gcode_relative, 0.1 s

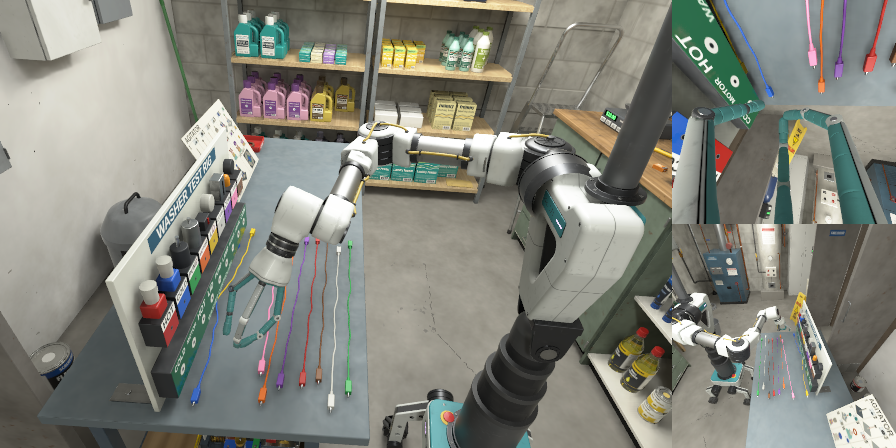R 629 169 133, 30 46 -84, -83 55 1, 22, tips 0 -40 200, 5 2 198, -5 2 198. Base. Camera 395 642 783, 10 -81 -57, -99 -16 6

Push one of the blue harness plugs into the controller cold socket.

G91 G1 X9.8 Y13.6 Z-12.6 A1.3 B-0.8 C-0.1 S18.7
